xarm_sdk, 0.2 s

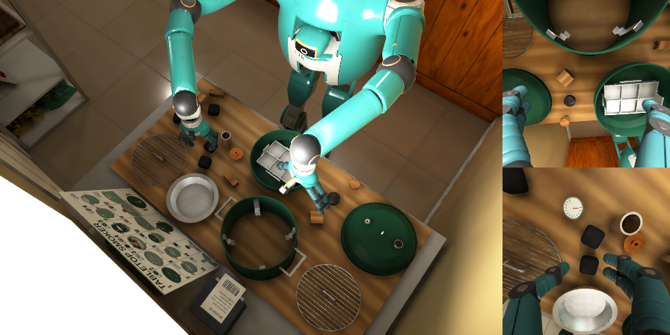R 592 -189 956, 0 1 -100, -38 92 1, 49, tips 0 -34 146, 12 33 146, -12 33 146. L 616 184 1043, -1 1 -100, -33 -94 -1, 126, tips 0 88 137, 12 -87 138, -12 -87 139. Base. Camera 1024 319 2087, -35 -25 -90, -48 87 -6
right.set_servo_cartesian([592.1, -188.6, 955.7, 179.6, 0.2, -157.6])
right.set_gripper_position(331)
right.move_thumb(0.0, -33.7, 145.6)
right.move_index(11.5, 32.6, 146.2)
right.move_middle(-11.5, 32.6, 146.2)
left.set_servo_cartesian([616.1, 183.5, 1043.3, -179.6, 0.6, -19.2])
left.set_gripper_position(850)
left.move_thumb(0.0, 88.2, 136.9)
left.move_index(11.5, -87.1, 138.1)
left.move_middle(-11.5, -86.8, 138.7)
base.move(0.0, 0.0, 0.0)

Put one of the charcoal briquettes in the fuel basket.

right.set_servo_cartesian([592.6, -188.0, 955.6, 179.6, 0.2, -157.6])
right.set_gripper_position(335)
right.move_thumb(0.0, -33.9, 145.5)
right.move_index(11.5, 32.9, 146.3)
right.move_middle(-11.5, 32.9, 146.3)
left.set_servo_cartesian([616.5, 183.9, 1042.9, -179.6, 0.6, -19.2])
left.move_thumb(0.0, 88.0, 137.0)
left.move_index(11.5, -86.7, 138.7)
left.move_middle(-11.5, -86.9, 138.6)
base.move(14.8, 33.2, -2.6)
